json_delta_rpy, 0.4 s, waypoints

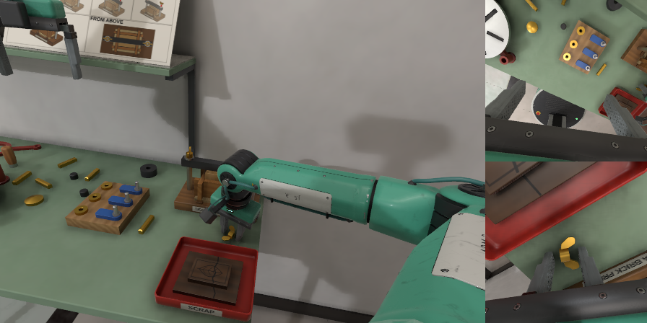R 580 -338 18, 14 -2 -99, 60 80 7, 34. L 684 46 374, 0 0 -100, 0 -100 0, 110. Camera 119 -240 503, 84 -19 -50, -17 -98 10

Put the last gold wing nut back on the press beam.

{"right": {"position": {"x": 0.1, "y": 0.6, "z": 19.5}, "rotation": {"roll": 0.5, "pitch": 0.4, "yaw": -3.5}}, "left": {"position": {"x": -0.2, "y": -0.1, "z": 0.3}}}
